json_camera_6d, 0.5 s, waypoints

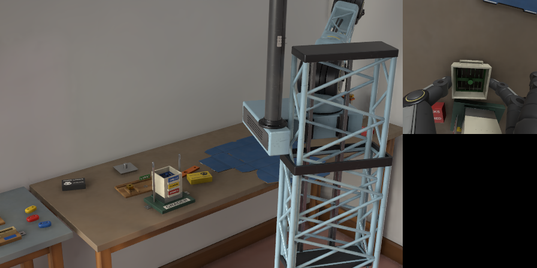R 611 -36 2847, 0 92 39, -71 -27 65, 74, tips 0 -49 176, 30 124 157, 0 49 179, -30 124 157. Base. Camera 1078, 0 -93 -38
{"arm": {"position": [0.611, -0.036, 2.847], "rotation": [-0.708, 0.274, -0.650, -0.706, -0.271, 0.655], "gripper": 0.074, "thumb": [0.000, -0.049, 0.176], "index": [0.030, 0.124, 0.157], "middle": [0.000, 0.049, 0.179], "ring": [-0.030, 0.124, 0.157]}, "base": [0.000, 0.000, 0.000]}

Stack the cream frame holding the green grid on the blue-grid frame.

{"arm": {"position": [0.610, -0.054, 2.828], "rotation": [-0.708, 0.274, -0.650, -0.706, -0.270, 0.655], "gripper": 0.060, "thumb": [0.000, -0.035, 0.174], "index": [0.030, 0.124, 0.157], "middle": [0.000, 0.032, 0.177], "ring": [-0.030, 0.124, 0.157]}, "base": [0.000, 0.000, 0.000]}
